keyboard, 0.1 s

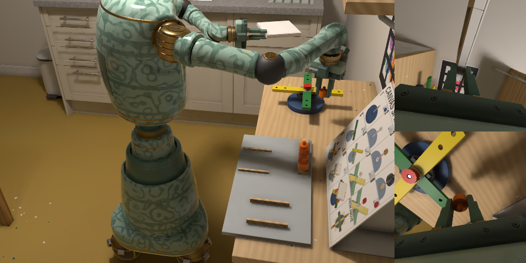R 409 753 1285, -1 100 1, 78 1 -62, 28. L 250 695 1688, 100 3 -4, 3 -100 1, 15. Base. Camera 870, -3 57 82, 100 5 0

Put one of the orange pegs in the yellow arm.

R> d10 w19 x10 L> x8
